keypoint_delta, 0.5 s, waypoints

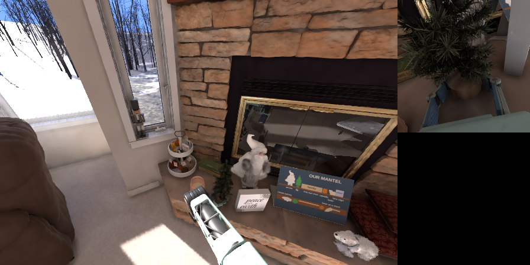R 176 935 621, 70 30 65, 69 -2 -73, 78. Base. Head 0 31. Camera 960, 0 51 86, 100 0 0

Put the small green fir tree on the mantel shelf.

R501427501506501492493501507 B501500500
